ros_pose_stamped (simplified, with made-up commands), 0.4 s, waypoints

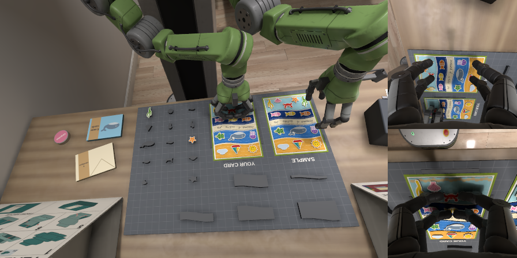R 366 168 811, 12 0 -99, 0 100 0, 24, tips 19 -22 131, 18 18 131, -18 8 127, -18 -9 127. L 422 402 880, 0 0 -100, 100 0 0, 76, tips 18 46 147, 18 -46 147, -18 -46 147, -18 46 147. Base. Camera 730 114 1415, -47 -11 -88, 3 99 -15
right_pose: {position: {x: 0.3662, y: 0.1680, z: 0.8115}, orientation: {x: -0.001, y: 0.998, z: 0.000, w: 0.060}}
right_gripper: {position: 0.0235}
right_thumb: {thumb_x: 0.0187, thumb_y: -0.0216, thumb_z: 0.1306}
right_index: {index_x: 0.0184, index_y: 0.0179, index_z: 0.1305}
right_middle: {middle_x: -0.0184, middle_y: 0.0084, middle_z: 0.1271}
right_ring: {ring_x: -0.0184, ring_y: -0.0086, ring_z: 0.1271}
left_pose: {position: {x: 0.4223, y: 0.4024, z: 0.8800}, orientation: {x: -0.707, y: -0.708, z: 0.001, w: 0.000}}
left_gripper: {position: 0.0758}
left_thumb: {thumb_x: 0.0184, thumb_y: 0.0460, thumb_z: 0.1468}
left_index: {index_x: 0.0184, index_y: -0.0458, index_z: 0.1466}
left_middle: {middle_x: -0.0184, middle_y: -0.0459, middle_z: 0.1465}
left_ring: {ring_x: -0.0184, ring_y: 0.0456, ring_z: 0.1467}
base: {forward: 0.0000, left: 0.0000, turn_left: 0.000}

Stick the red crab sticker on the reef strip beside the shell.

right_pose: {position: {x: 0.3663, y: 0.1669, z: 0.8089}, orientation: {x: -0.001, y: 0.998, z: -0.001, w: 0.061}}
right_gripper: {position: 0.0336}
right_thumb: {thumb_x: 0.0187, thumb_y: -0.0270, thumb_z: 0.1314}
right_index: {index_x: 0.0184, index_y: 0.0246, index_z: 0.1309}
right_middle: {middle_x: -0.0184, middle_y: 0.0167, middle_z: 0.1281}
right_ring: {ring_x: -0.0184, ring_y: -0.0163, ring_z: 0.1281}
left_pose: {position: {x: 0.4223, y: 0.4023, z: 0.8801}, orientation: {x: -0.706, y: -0.708, z: 0.000, w: 0.000}}
left_gripper: {position: 0.0764}
left_thumb: {thumb_x: 0.0184, thumb_y: 0.0455, thumb_z: 0.1467}
left_index: {index_x: 0.0184, index_y: -0.0465, index_z: 0.1465}
left_middle: {middle_x: -0.0184, middle_y: -0.0465, middle_z: 0.1465}
left_ring: {ring_x: -0.0184, ring_y: 0.0459, ring_z: 0.1467}
base: {forward: 0.0001, left: 0.0001, turn_left: 0.000}
